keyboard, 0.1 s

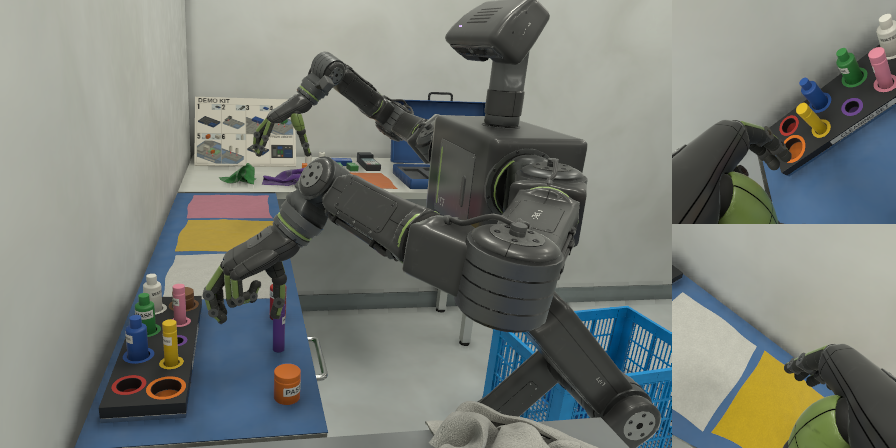R -115 261 1312, 0 100 0, -99 0 -17, 96, tips 15 -12 123, 21 106 124, 4 106 125, -13 107 122, -28 104 102. L -110 384 724, -1 100 0, 99 1 17, 62, tips 15 -8 125, 24 -85 125, 7 -86 125, -10 -40 66, -22 -39 59. Base. Camera 1321, 2 32 95, 100 -5 0

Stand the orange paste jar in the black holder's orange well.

L> d16 f5 s3
